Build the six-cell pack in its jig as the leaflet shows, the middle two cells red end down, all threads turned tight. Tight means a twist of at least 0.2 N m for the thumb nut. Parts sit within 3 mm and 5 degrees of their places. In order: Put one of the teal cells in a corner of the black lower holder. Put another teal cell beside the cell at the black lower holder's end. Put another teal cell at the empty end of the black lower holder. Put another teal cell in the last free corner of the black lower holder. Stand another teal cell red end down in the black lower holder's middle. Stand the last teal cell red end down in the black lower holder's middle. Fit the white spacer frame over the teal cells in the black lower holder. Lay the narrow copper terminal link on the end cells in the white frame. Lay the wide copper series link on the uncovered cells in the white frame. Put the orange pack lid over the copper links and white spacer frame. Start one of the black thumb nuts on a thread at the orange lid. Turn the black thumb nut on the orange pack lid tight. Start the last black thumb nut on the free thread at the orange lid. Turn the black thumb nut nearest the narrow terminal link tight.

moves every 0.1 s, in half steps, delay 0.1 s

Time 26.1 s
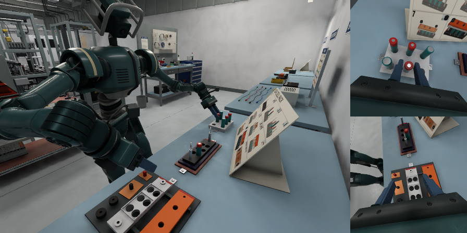C522 R482563341539576552580500440072e396535349 L572587482554574460440500420029e504560567

L500500500498500500482
hold
hold
hold
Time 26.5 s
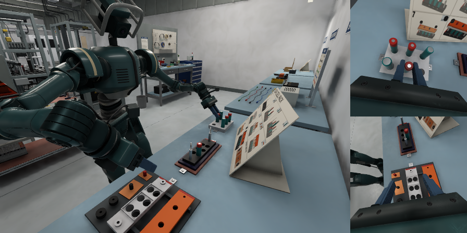C522 R482563341539576552580500440072e396535349 L572587481554573459440500420020e504560567

hold
hold
L500488500
L500474500
L500460498e507494497
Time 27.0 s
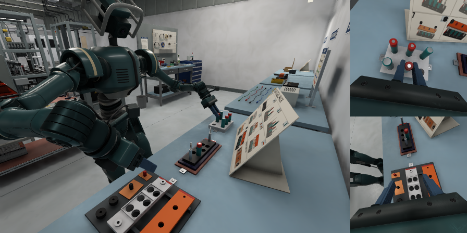C522 R482563341539576552580500440072e396535349 L572585482554573459440500420020e505559567

L495454495e511496492
L479462475
L463476454
L449488436
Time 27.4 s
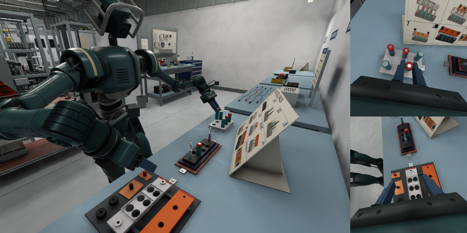C522 R482563341539576552580500440072e396535349 L568577476554574459440500420020e508560563

L439496424
L436500418e508538423
L434500417e505538416
L434500417e502532414
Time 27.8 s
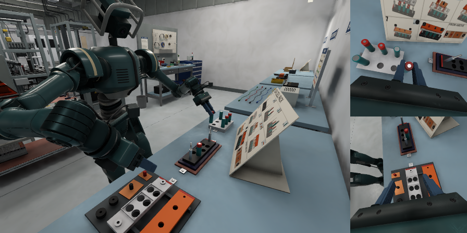C522 R482563341539576551580500440072e396535349 L554577459554574459440500420020e510568547

L436500418500500500500
L434502419
L434500419
L436498418
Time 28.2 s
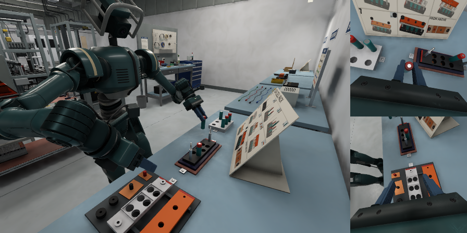C522 R482563341539576551580500440072e396535349 L540578440554574460440500420020e510572528

L436498418e483512408
L436498416e477508407
L436498418e475500411
L436498418e474494413
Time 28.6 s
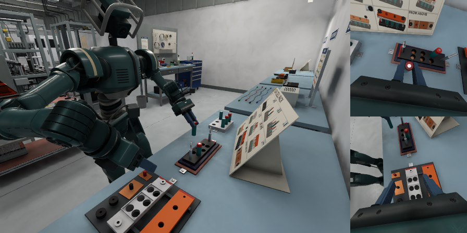C522 R482563341539576551580500440072e396535349 L528578424554574460440500420020e507574513

L442500419e472492418
L465498423e479486429
L491498432
L520498443
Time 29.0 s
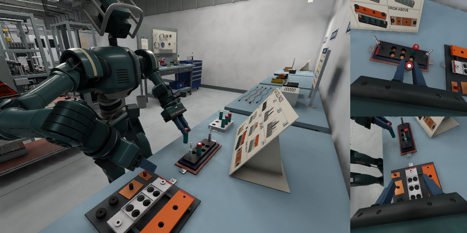C522 R482563341539576552580500440072e396535349 L519578405554574460440501420020e501571492

L537500457
L536506473
L524510485
L513510494
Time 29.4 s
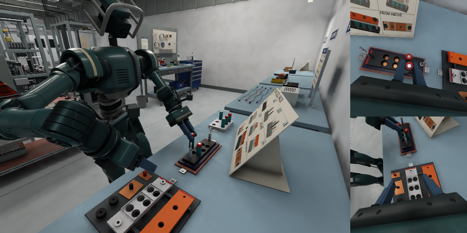C522 R482563341539576551580500440072e396535349 L525579398554574460440500420020e502567488

L504508497
hold
L500502502
L500502502
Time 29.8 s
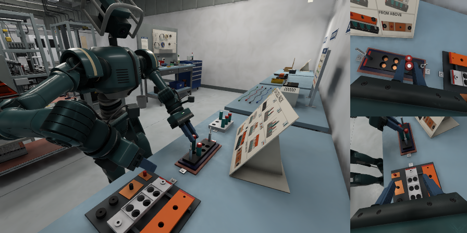C522 R482563341539576552580500440072e396535349 L526580398554574460440500420020e502568488

L500502500
hold
hold
hold
L502506498
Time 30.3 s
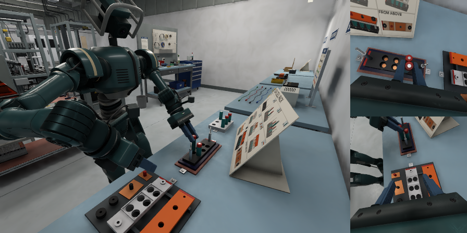C522 R482563341539576552580500440072e396535349 L526580398554574460440500420020e502568489

L506510497
L504512497
L502512498500500498500
L500514500
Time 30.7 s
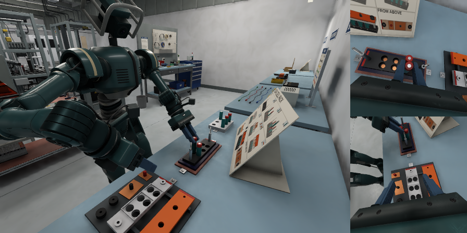C522 R482563341539576552580500440072e396535349 L527583397554574460440500420020e502568489

L500516502
L500516500
L500516500
L500510500
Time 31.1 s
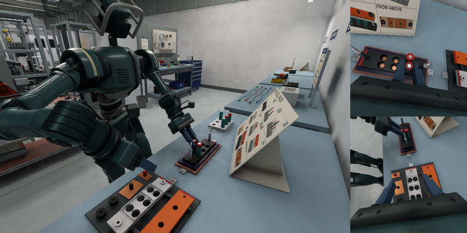C522 R482563341539576552580500440072e396535349 L527587397554574460440500420020e501569490

L500504500
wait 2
L500502500500500500510
L500502500500500500508
hold
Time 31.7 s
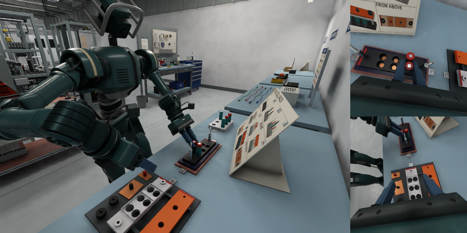C522 R482563341539576552580500440072e396535349 L527587397554574460440500420027e501569490

hold
L500492500
L500482500
L500462502
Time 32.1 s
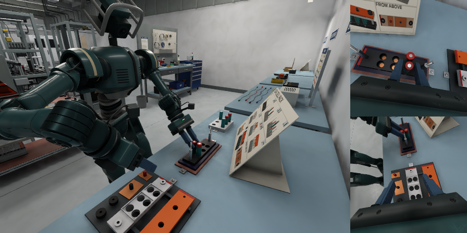C522 R482563341539576552580500440072e396535349 L527586397554574460440500420028e501569490

L503438506
L516432521500500500506e516482497
L535448546e523494524
L551472568
